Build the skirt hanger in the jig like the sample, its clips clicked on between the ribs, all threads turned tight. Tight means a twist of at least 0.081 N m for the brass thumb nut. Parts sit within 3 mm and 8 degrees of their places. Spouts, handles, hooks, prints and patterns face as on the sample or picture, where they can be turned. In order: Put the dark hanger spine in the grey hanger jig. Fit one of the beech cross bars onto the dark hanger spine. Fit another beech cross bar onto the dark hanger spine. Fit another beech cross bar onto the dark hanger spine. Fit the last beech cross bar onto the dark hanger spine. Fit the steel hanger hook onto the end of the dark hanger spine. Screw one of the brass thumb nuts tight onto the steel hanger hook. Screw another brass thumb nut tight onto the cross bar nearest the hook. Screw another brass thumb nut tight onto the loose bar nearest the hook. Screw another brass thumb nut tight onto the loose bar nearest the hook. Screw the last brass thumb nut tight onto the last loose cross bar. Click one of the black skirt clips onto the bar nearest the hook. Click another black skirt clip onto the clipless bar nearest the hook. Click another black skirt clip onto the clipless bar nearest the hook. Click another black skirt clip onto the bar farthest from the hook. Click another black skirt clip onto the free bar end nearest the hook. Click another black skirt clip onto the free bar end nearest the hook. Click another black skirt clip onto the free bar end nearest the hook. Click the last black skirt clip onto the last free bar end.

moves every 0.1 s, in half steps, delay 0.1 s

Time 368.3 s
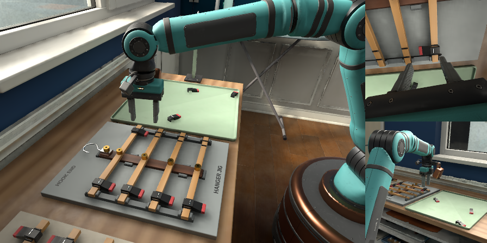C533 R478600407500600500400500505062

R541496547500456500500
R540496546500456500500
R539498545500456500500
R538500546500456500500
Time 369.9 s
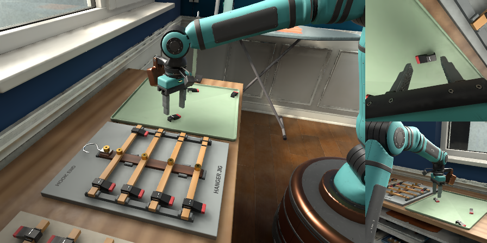C533 R498607432500600500428500431062

hold
R503508500
R503522500
R503534500500498500500
R500538500
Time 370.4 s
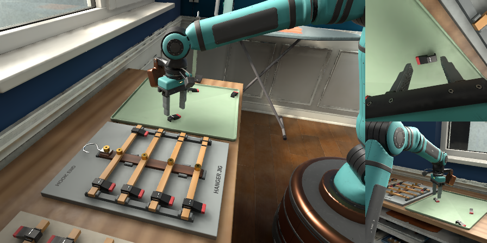C533 R498609432500600500427500431062

R500532500
R503520500
R503508500
hold
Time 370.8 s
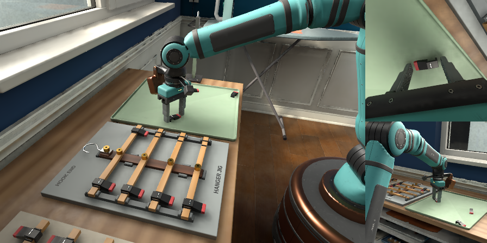C533 R498615432501600500428500431062

hold
R501498501500500500460
R501498501500500500460
R503498500500500500460
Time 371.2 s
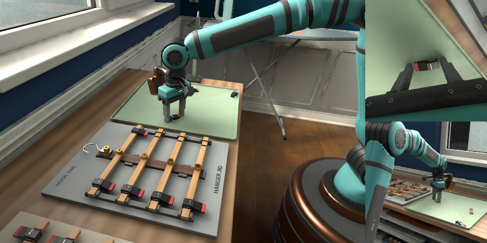C533 R498615432500600500428500431050

R501498499500500500490
R501496499500500500490
R500484500500500500490
R501468499501502501500
R501446496500510503500
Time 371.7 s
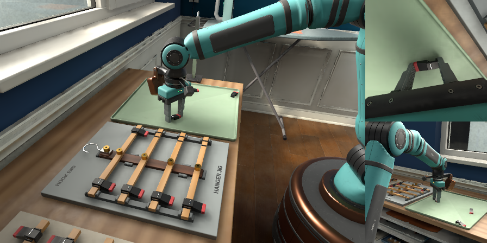C533 R498615432501600500428500431049

R498432487499522501500
R495434473500532500500
R491446458500538500500
R489462449500542500500
